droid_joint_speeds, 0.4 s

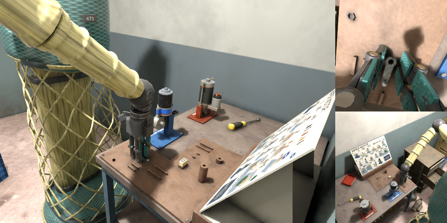R joints 93 26 47 116 72 52 -84, 546 -52 23, 0 0 -100, 1 100 0, 27. Torso joints 822. Base. Camera 1003 -466 490, -57 69 -43, 75 66 6

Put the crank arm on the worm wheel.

[-0.01, -0.01, -0.01, -0.01, -0.01, -0.01, 0.00, 0.76, 0.000, 0.000, 0.000, 0.000]
